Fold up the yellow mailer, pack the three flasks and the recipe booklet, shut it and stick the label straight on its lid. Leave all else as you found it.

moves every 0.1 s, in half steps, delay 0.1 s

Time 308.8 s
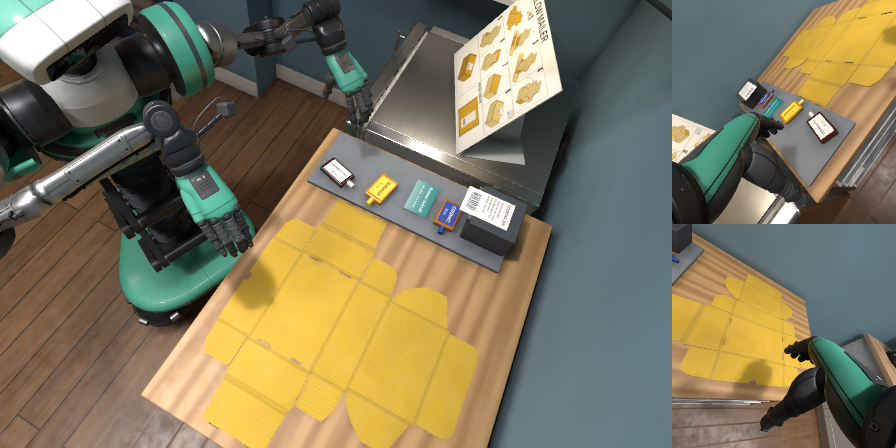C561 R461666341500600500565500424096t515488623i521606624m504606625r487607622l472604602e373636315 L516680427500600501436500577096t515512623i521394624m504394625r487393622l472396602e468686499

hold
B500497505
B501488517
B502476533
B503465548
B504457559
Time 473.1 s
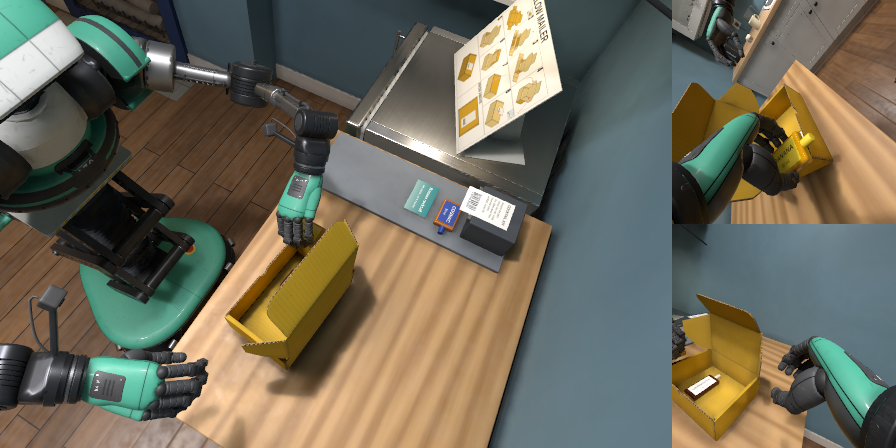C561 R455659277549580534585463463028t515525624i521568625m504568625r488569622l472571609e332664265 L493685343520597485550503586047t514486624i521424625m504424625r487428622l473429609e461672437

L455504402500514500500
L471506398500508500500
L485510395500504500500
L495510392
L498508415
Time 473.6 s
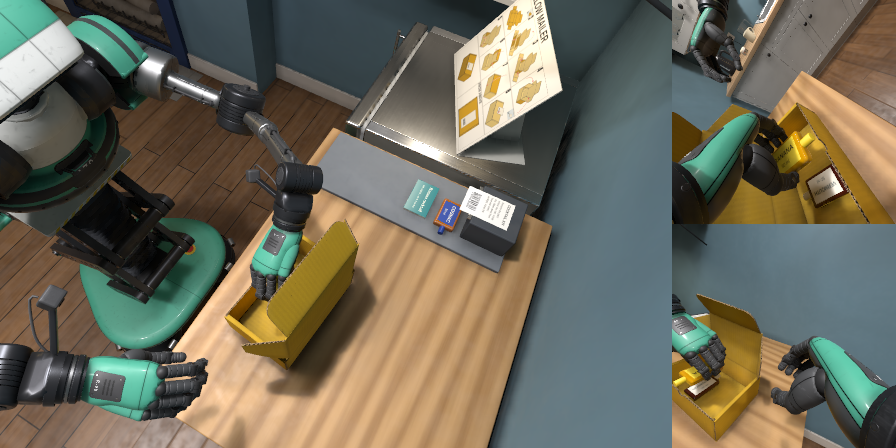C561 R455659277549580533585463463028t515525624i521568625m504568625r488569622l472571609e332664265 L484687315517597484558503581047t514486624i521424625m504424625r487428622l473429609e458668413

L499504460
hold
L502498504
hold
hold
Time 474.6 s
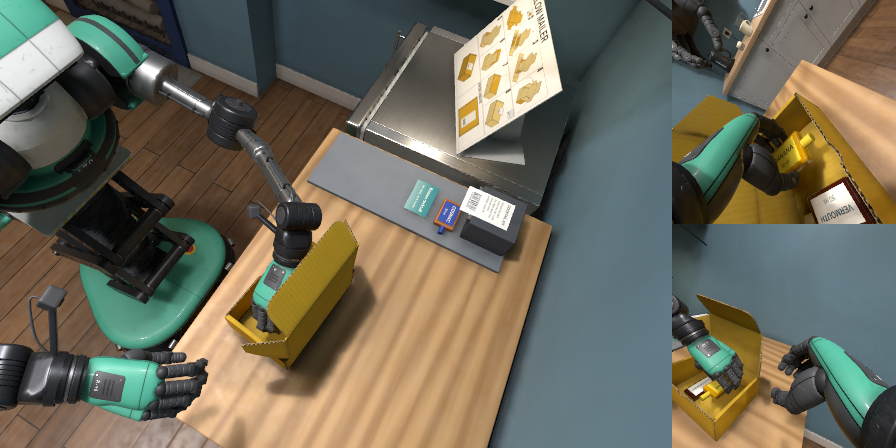C561 R455659277549580534585463463028t515525624i521568625m504568625r488569622l472571609e332664265 L484701307518597484558503582047t514486624i521424625m504424625r487428622l473429609e454670404

L502546499m501508498r500502499
L500534500
L498528501t500487499i500508499m500506499r500502500
L500514500t500495500i500503500m500502500r500501500
L501504502t500500499i500499500m499499500r500499501l500499500
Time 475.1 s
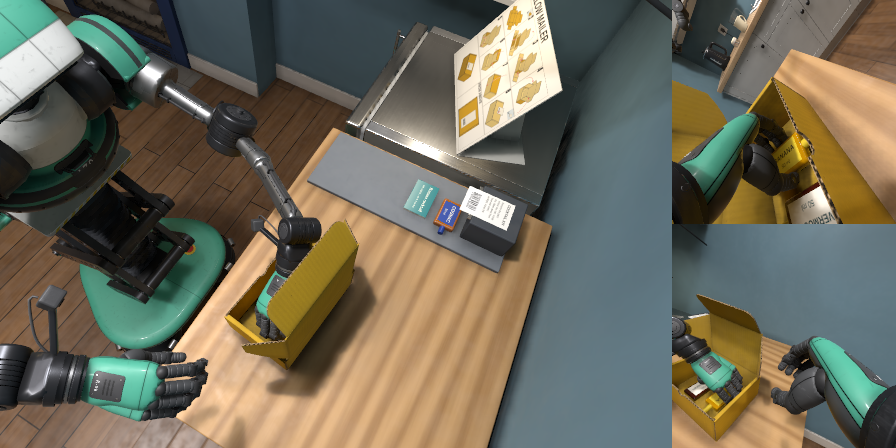C561 R455659277549580534585463463028t515525624i521568625m504568625r488569622l472571609e332664265 L484712307518597483558503581047t514487624i521425625m504424625r487428621l473429609e453676404

Lt500500499i500498500m500498500r500498501l500498500
Lt500501500i500497500m500497500r500497500l500497500
Lt500502501i500497500m500497500r500496500l500497500
Lt500505501i500494500m500494500r500492500l500493500
Lt501503500i500494500m500494500r500485500l500490500
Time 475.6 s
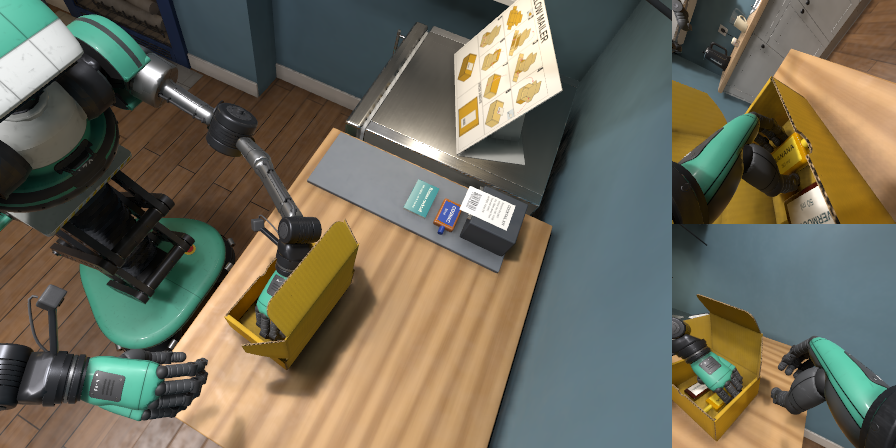C561 R455659277549580534585463463028t515525624i521568625m504568625r488569622l472571609e332664265 L485713307518597483558503582054t514489624i521421626m504420626r487425621l473426609e453676405

Ll500489500
Lt502502500r500495500
R497500499 L501494502l500496500
R490504494505496502500 L498468501
R482506487511492503500 L496438502
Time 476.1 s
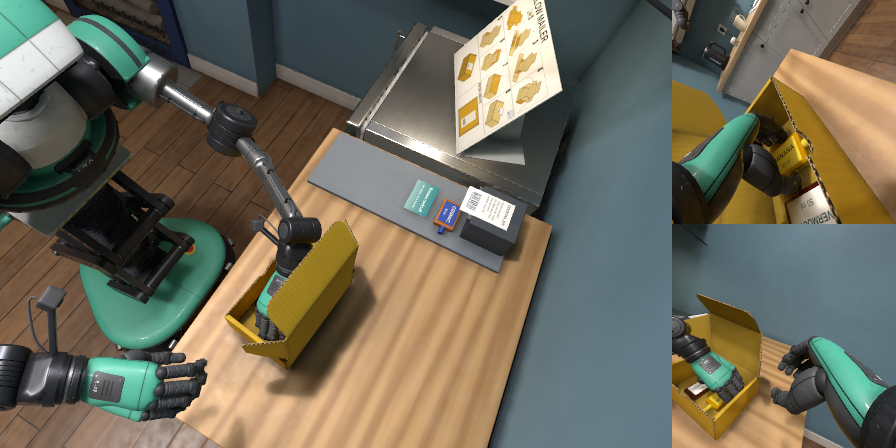C561 R455660276549580534586463464028t515525624i521568625m504568625r488569622l472571609e332664265 L485712307518597484558503582062t515492624i521416626m504415626r487414621l472413609e453676404

R477506483511490503500 L493412504
R475506484510490502500 L492404515t500499500e515458510
R476508485510490502500 L501418545
R479508486511490503500 L514444574
R480506488513490502500 L523466594
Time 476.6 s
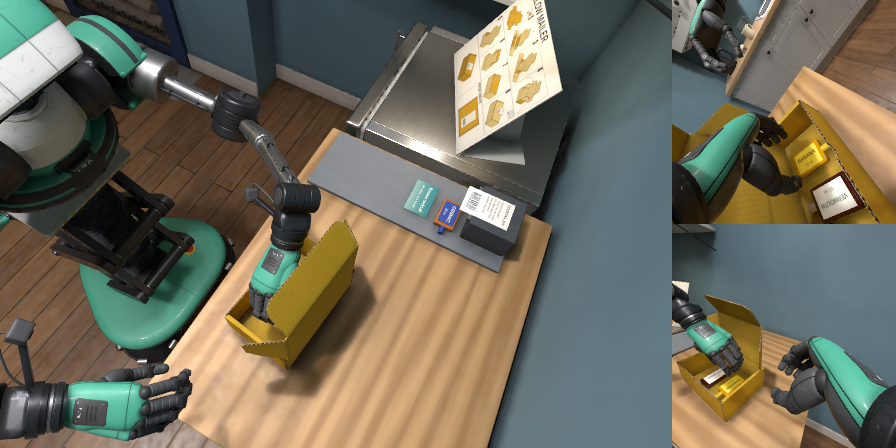C561 R448662272543577546589469468028t515525624i521568625m504568625r488569622l472571609e327664265 L484690314518597483558503582061t515492624i521415626m504415626r487414621l472412609e457668408

R479508486513490502500 L527482603
R477508483511490503500 L531488606500496500500
R478506484511490503500 L535490604500490500500
R477508487511490503500 L540492601501484502500e504504584
R478508484510490502500 L546492600501476502500i500499500e500498581
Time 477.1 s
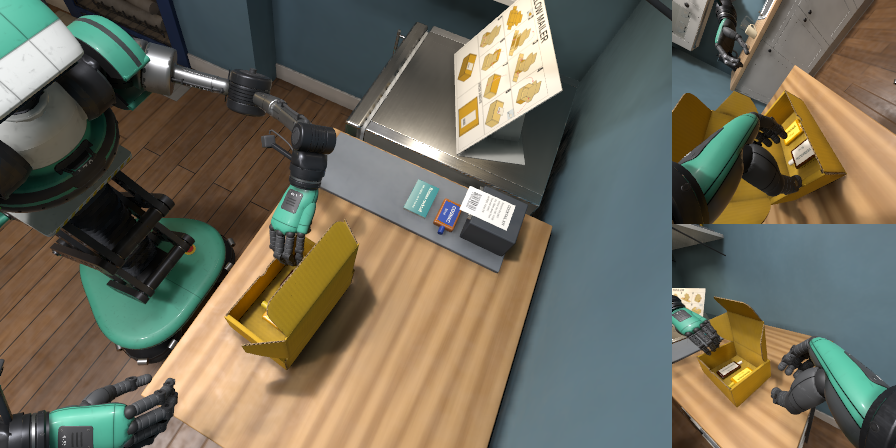C561 R442664269537573558593474473028t515525624i521568625m504568625r488569622l472571609e325664266 L493685341520597484553503585061t515492624i521415626m504415626r487414621l472412609e461672430

R478508484512490501500 L550492598501468502500e495500580
R478510484513488502500 L548494595500462504500t500501500i500498500m500498500r500499500l500499500e491502577
R478508484511490503500 L547498588499452507500
R482506487511492503500 L545496580498444508500t500503500i500498500m500497500r500498500l500498500
R487502493505494502500 L539498570498442508500
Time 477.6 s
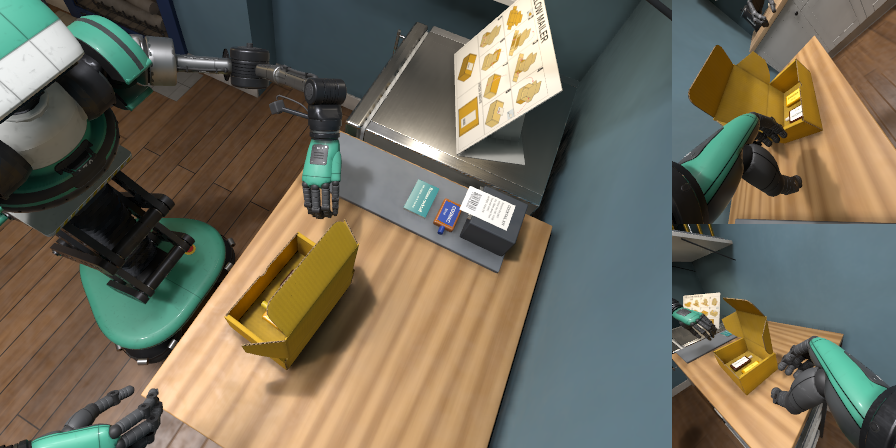C561 R436666265529567568596479480028t515525624i521568625m504568625r488569622l472571609e324665266 L506684367521597491519505598064t515492624i521414626m504413626r487413621l472411609e459672452

L536500560496442509500t500503500i500497500m500498500r500497500l500498499
L533502553496442509500
R500500500 L531502549497442511500t500503500i500497500m500497500r500497500l500496499
L531500545497442511500
L529500541497442511500t500503500i500497500m500497500r500497500l499494498
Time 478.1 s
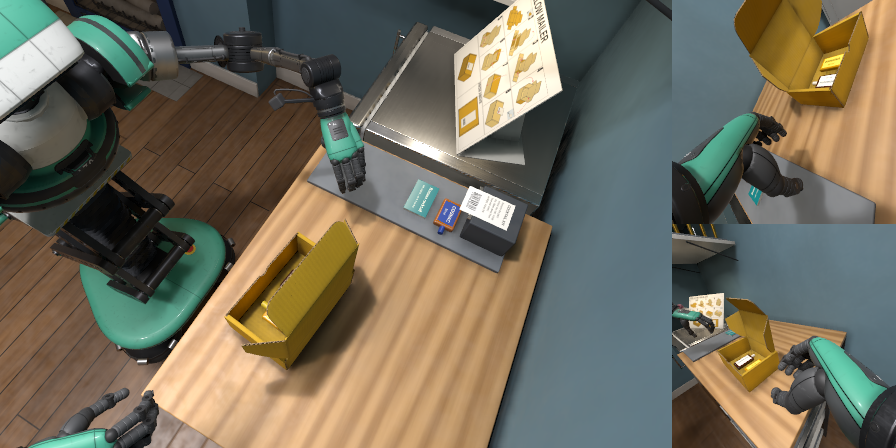C561 R435666264528566570596479481028t515525624i521568625m504568625r488569622l472571609e325666266 L515684382515599497464508593071t515496625i521410626m504410626r487410621l473411609e454672466

L527502542496440509500
L527502542496440509500t500503500i500497500m500497500r500497500l499496499
L527502542495442512500l500498499
L527502542495442512500t500503500i500497500m500497500r500497500l500498499e498488508
L527502542496442509500l500497499
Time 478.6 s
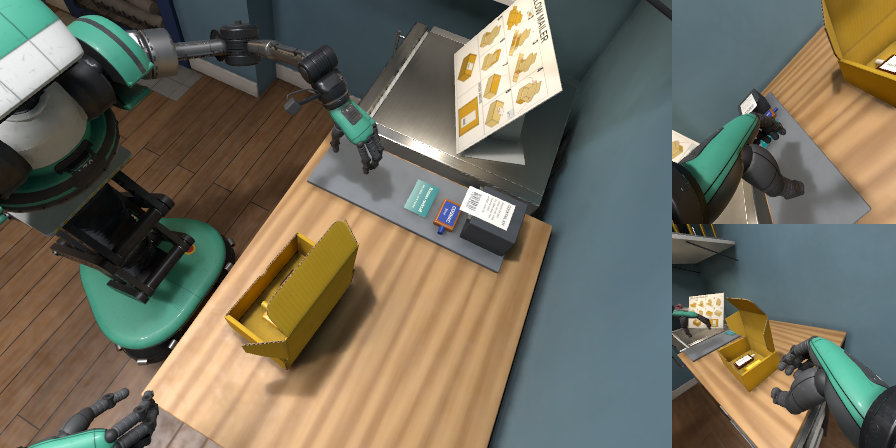C561 R435666264528566570596479481028t515525624i521568625m504568625r488569622l472571609e325666266 L522685394506600498420506560079t515500625i521406626m504406626r487406621l473406608e452670470

L524500537498446508500
L514500522498468505500
hold
hold
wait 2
L500500500500500500500
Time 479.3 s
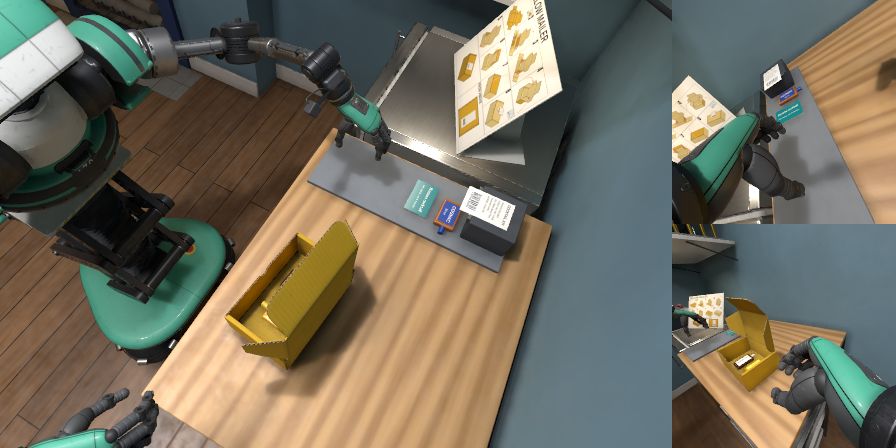C561 R435666264528566570596479481028t515525624i521568625m504568625r488569622l472571609e325665266 L526685400502600498405502533082t515502625i521405626m504405626r487404621l472403606e452669470

R497498504 L498500501
R496496505
hold
hold
hold
B501501499
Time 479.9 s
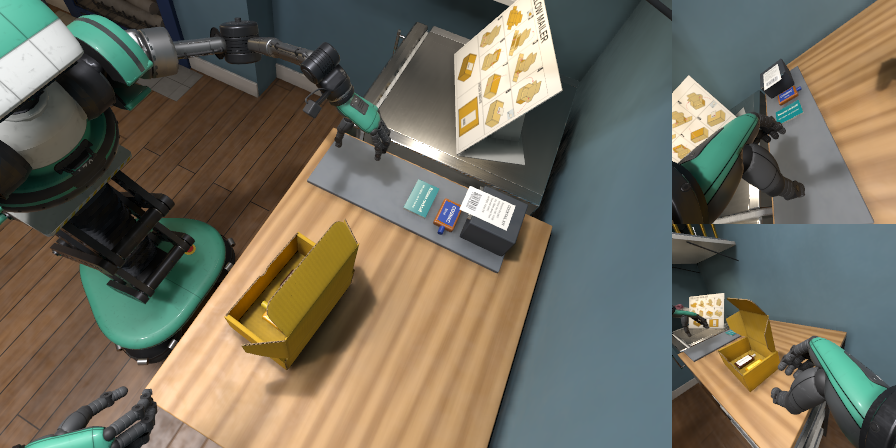C561 R435666265528566570596479481028t515525624i521568625m504568625r488569622l472571609e324665266 L526685400502600497405502532082t515502625i521405626m504405626r487404621l472403606e452669471

B506507496
L500500500 B513517490
B521526483
B527534478
B532539475
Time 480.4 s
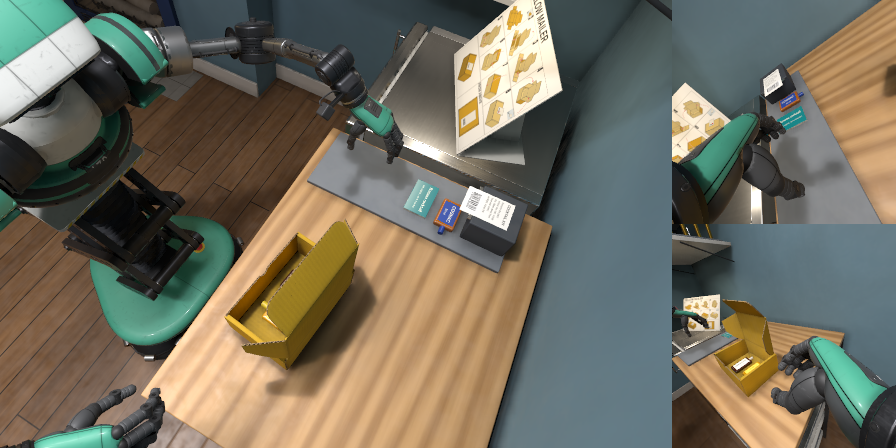C561 R439666266531566569595479478028t515525624i521568625m504568625r488569622l472571609e328665270 L536685398502600497407503536082t515502625i521405626m504405626r487404621l472403606e462669471

B534542473
B534541474
B531538476
B526532479
B520525484
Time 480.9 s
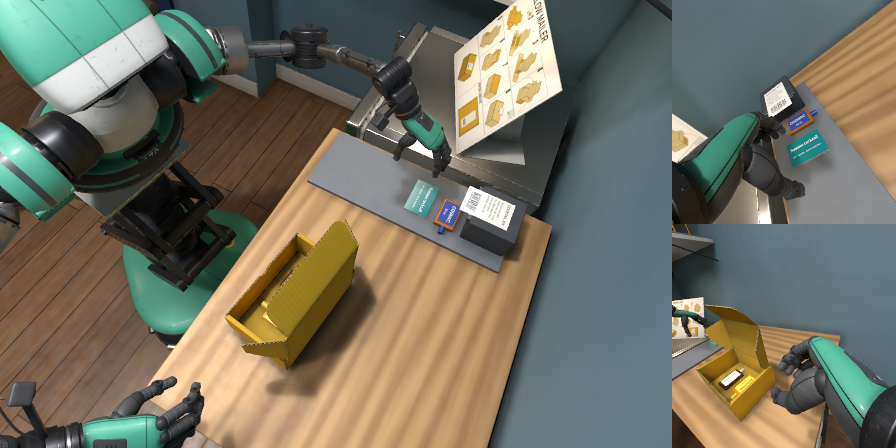C561 R454666268537566566593480469028t515525624i521568625m504568625r488569622l472571609e342665283 L562685390501600497411502545082t515502625i521405626m504405626r487404621l472403606e495669470

B512515491
hold
hold
hold
hold
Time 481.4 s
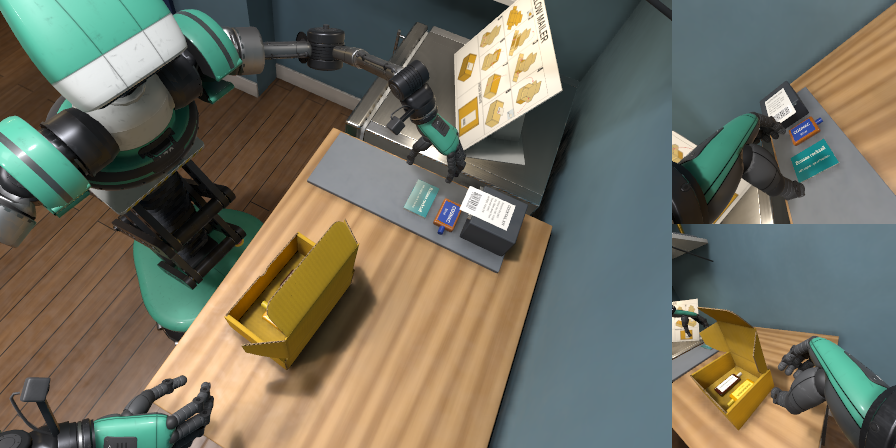C561 R456666268538566565592479467028t515525624i521568625m504568625r488569622l472571609e347665286 L567685387501600497412502547082t515502625i521405626m504405626r487404621l472403606e506669469

hold
hold
hold
hold
hold
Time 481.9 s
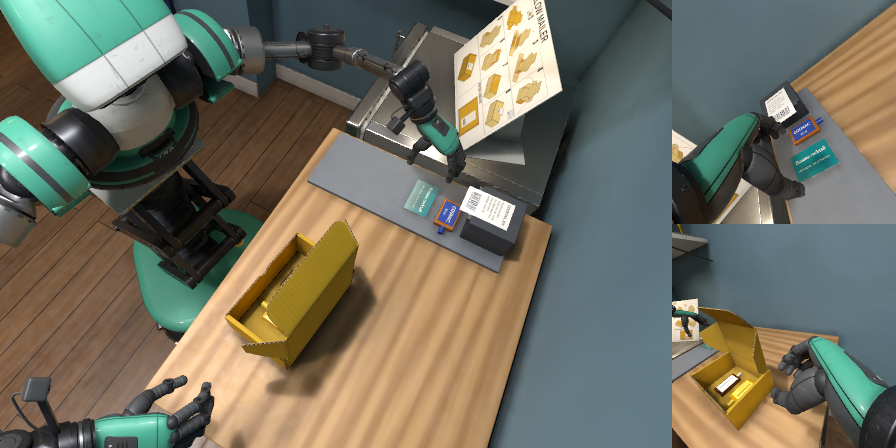C561 R456666268538566565592479467028t515525624i521568625m504568625r488569622l472571609e347665286 L568685388501600497412502547082t515502625i521405626m504405626r487404621l472403606e506669469

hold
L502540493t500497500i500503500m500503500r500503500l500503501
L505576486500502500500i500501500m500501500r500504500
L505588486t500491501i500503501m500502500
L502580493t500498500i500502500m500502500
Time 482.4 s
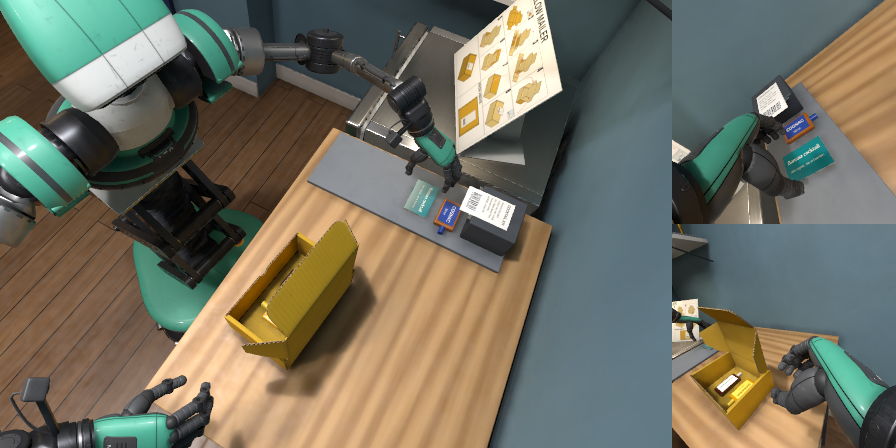C561 R456666268538566565592479467028t515525624i521568625m504568625r488569622l472571609e347665286 L568696386501600497412502548078t515499625i521406626m504406626r487407621l472406607e505671469

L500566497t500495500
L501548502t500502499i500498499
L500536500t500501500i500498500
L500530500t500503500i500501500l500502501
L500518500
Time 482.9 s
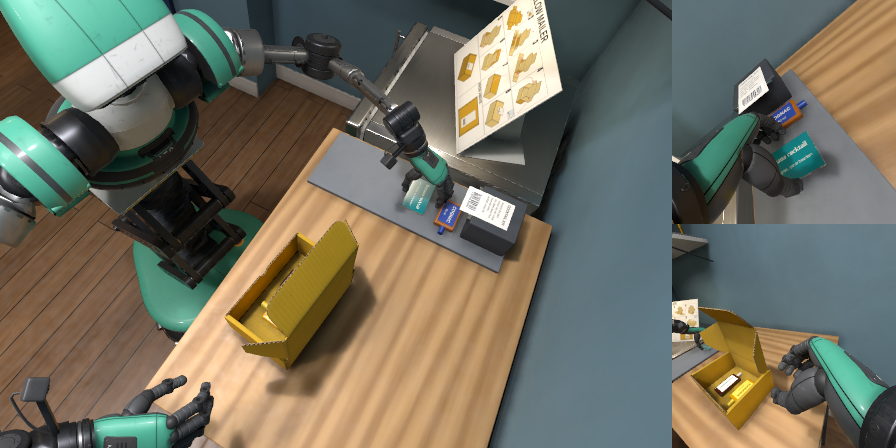C561 R456666268538566565592479467028t515525624i521568625m504568625r488569622l472571609e347665286 L568710385501600497412502548073t515496624i521406626m504409626r487408621l472406607e503676470

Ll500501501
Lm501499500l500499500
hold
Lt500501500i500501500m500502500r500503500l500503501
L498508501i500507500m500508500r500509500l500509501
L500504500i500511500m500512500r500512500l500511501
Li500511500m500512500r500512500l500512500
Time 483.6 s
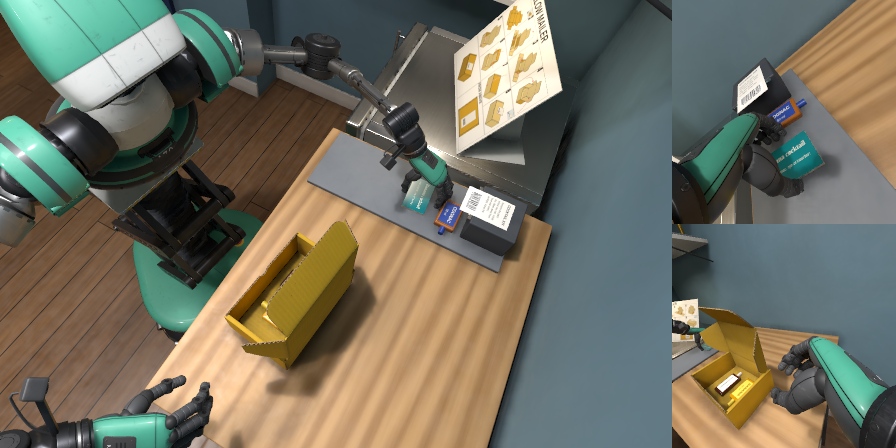C561 R456666268538566565592479467028t515525624i521568625m504568625r488569622l472571609e347665286 L568710385501600497412503548071t515497625i521411626m504412625r487412621l473411609e503677471

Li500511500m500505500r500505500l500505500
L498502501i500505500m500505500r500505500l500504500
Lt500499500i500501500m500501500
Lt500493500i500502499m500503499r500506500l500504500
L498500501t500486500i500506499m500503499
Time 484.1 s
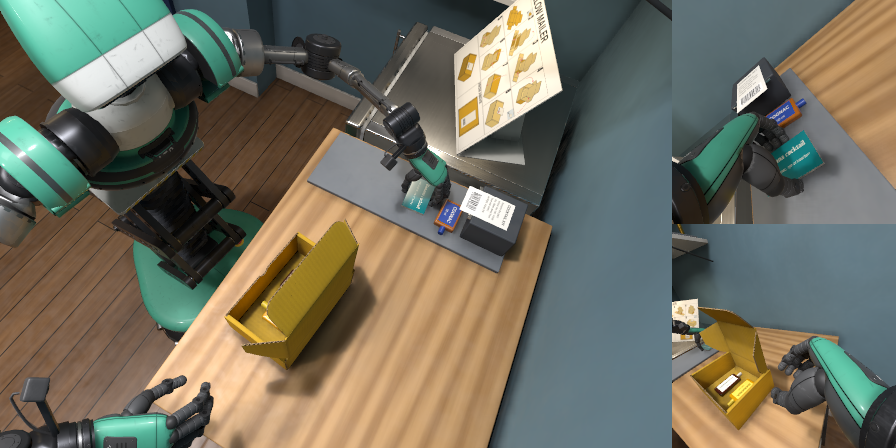C561 R456666268538566565592479467028t515525624i521568625m504568625r488569622l472571609e347665286 L568710385501600497412502548059t515497625i521423626m504424626r487424621l473423609e503676470

L498484501t501482500i500508499m500505499
L500460500r501502500
L500428500t500482499i499511499m500507499r501503500l500503500
L494406499500502500500i499512498m500508498e512470489
L478402494502512499500r500502500
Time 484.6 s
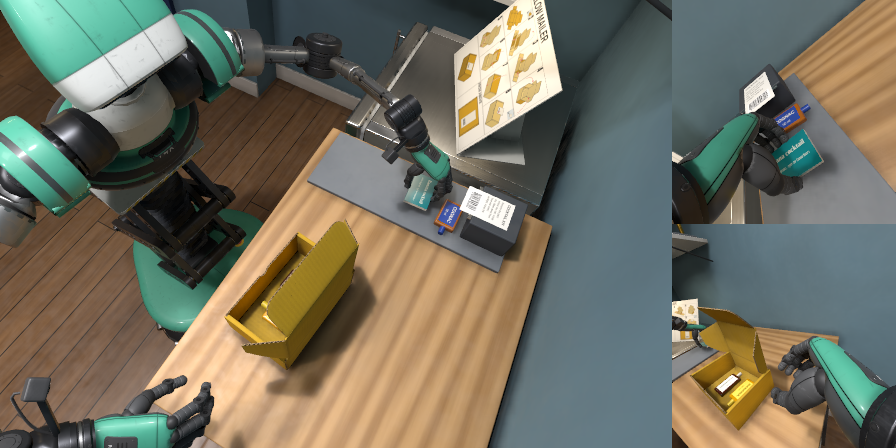C561 R456666268538566565592479467028t515525624i521568625m504568625r488569622l472571609e347665286 L568702385501600497412502548055t516494625i521423626m504424625r488428622l473426609e504675470

L459416488502526496500t501484497m500503499r500498500l500496500
L437452482502542493500t500501500i501492501m500495501r500496500
L434482482502544493500
L460498490m500496501
L488500497501506502500
